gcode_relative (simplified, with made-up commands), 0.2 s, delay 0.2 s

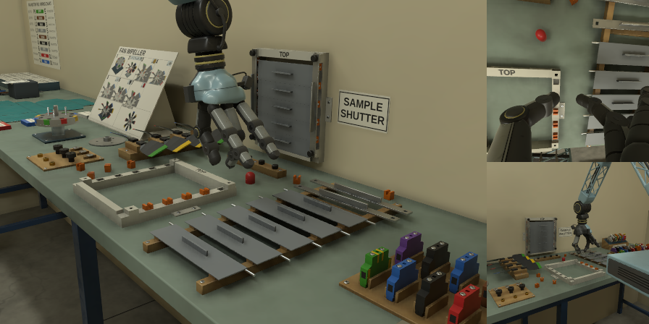R 631 64 951, 8 -10 -99, 18 -98 11, 29, tips 0 -27 175, 30 125 157, 0 25 178, -30 121 160. Camera 214 -790 1225, 46 84 -29, 88 -48 0

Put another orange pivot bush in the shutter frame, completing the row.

G91 G1 X48.4 Y-24.3 Z2.9 A1.2 B-4.0 C-0.4 S29.2
